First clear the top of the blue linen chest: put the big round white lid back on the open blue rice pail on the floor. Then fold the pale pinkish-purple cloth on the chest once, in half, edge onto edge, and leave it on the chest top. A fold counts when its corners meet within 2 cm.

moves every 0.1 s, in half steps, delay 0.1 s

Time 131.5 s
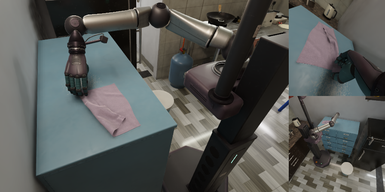C541 R444609383497600495513495401028t516531625i521574626m504574625r487575621l472577609e519557447

Rt501505500
hold
hold
hold
hold
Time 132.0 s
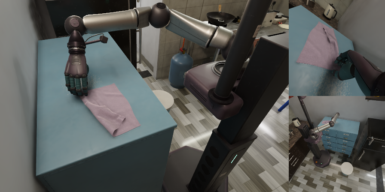C541 R444609383497600495514495401024t516535625i521574626m504574625r487575621l472577609e519557447

Ri500492500m500492500r500492500l500489500
hold
Ri500492500m500491500r500492500
Ri500495500r500495500
hold
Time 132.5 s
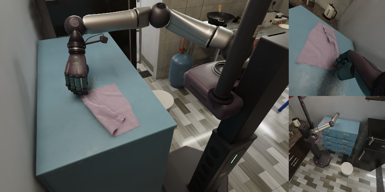C541 R444609383497600495514495401016t516535625i521566626m504565626r487566622l472567609e519557447

hold
hold
hold
hold
R505502496t499506500i500493500m500494500r500495500l500495500
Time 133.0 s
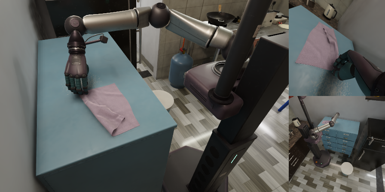C541 R444609383497600495514495401014t516535625i521564626m504564626r487564622l473566609e519557447

R505502493
Rt499506499i499493499m500494499r500495500l500495500
R505502493t499508499i499492499m500494499r500495500l500495500
Rm500495500r500495500l500495500e497510500
Ri500494500m500495501r500495500l500495500
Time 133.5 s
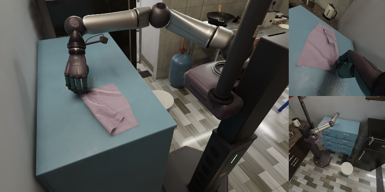C541 R444609382497600495514495401000t515541625i521556626m504556625r487557622l472559609e519557447

Rt500503499i500493499m500495500r500495500l500495500
R503500497t501501499i500497499m500494500r500495500l500495500
R503494500t501505498i500494498m500498499r500494500l500493500
R503486500t502512496i499492497m501498498
R503476500t502518495i499491497m501498498
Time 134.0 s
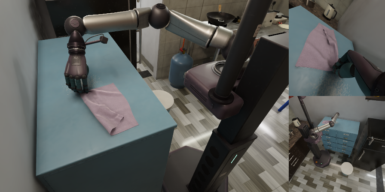C541 R444608382497600495514495401000t514539625i521551626m504550626r487549622l472551609e519557447

R504470499t503520493i499490496m501497498
R504464499
R504464499
R503472497
hold
